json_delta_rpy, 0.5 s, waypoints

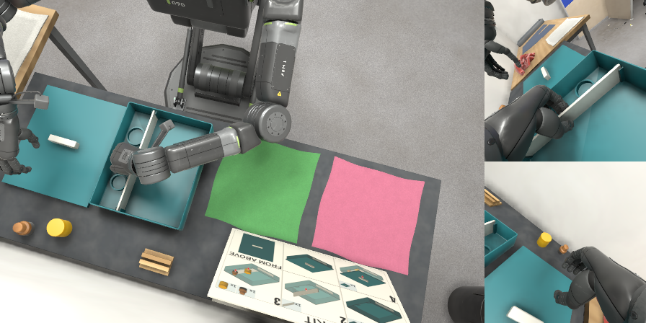R 573 -306 124, 7 0 -100, 100 -1 7, 47, tips 14 16 124, 21 78 125, 4 78 125, -12 79 122, -27 81 109. L 506 -75 30, -2 -1 -100, 19 98 -2, 7, tips 15 -33 125, 21 -56 125, 5 -54 126, -12 -52 122, -27 -53 109. Base. Camera 685 261 982, -25 -5 -97, -23 97 0

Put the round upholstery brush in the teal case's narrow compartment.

{"right": {"position": {"x": 141.5, "y": -5.6, "z": -31.2}, "rotation": {"roll": -0.3, "pitch": -5.5, "yaw": -1.3}, "grip": 0.50, "thumb": {"thumb_x": 0.1, "thumb_y": -0.3, "thumb_z": 0.0}, "index": {"index_x": 0.0, "index_y": -0.2, "index_z": -0.1}, "middle": {"middle_x": 0.0, "middle_y": 0.2, "middle_z": 0.0}, "ring": {"ring_x": -0.1, "ring_y": 0.5, "ring_z": 0.0}, "little": {"little_x": 0.1, "little_y": -0.1, "little_z": 0.0}}, "left": {"position": {"x": -5.4, "y": 28.9, "z": 80.6}, "rotation": {"roll": 0.0, "pitch": -0.1, "yaw": 2.3}, "grip": 0.69, "thumb": {"thumb_x": 0.0, "thumb_y": 29.1, "thumb_z": 0.1}, "index": {"index_x": 0.0, "index_y": -32.0, "index_z": 0.1}, "middle": {"middle_x": 0.0, "middle_y": -33.3, "middle_z": 0.1}, "ring": {"ring_x": -0.1, "ring_y": -32.8, "ring_z": 0.5}, "little": {"little_x": -1.2, "little_y": -35.7, "little_z": 0.8}}}
